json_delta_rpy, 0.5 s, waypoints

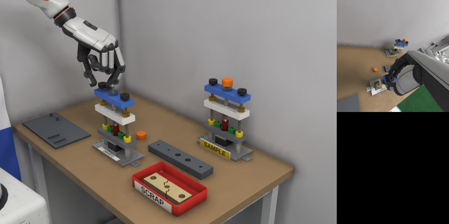R 555 155 222, -1 -1 -100, 63 -78 0, 28, tips 21 42 177, 33 91 178, 9 91 177, -14 58 93, -31 56 84. Base. Camera -166 -754 651, 67 61 -42, 66 -75 -1

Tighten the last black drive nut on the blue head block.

{"arm": {"position": {"x": -3.0, "y": -1.9, "z": -2.7}, "rotation": {"roll": 0.5, "pitch": -0.3, "yaw": 45.3}, "thumb": {"thumb_x": 0.1, "thumb_y": 0.0, "thumb_z": 0.0}, "index": {"index_x": -0.2, "index_y": -0.4, "index_z": 0.0}, "middle": {"middle_x": 0.0, "middle_y": -0.1, "middle_z": -0.1}, "ring": {"ring_x": 0.0, "ring_y": -0.6, "ring_z": 1.1}, "little": {"little_x": 0.3, "little_y": 0.0, "little_z": 0.0}}, "base": {"forward": -0.1, "left": 0.0, "turn_left": 0.0}}
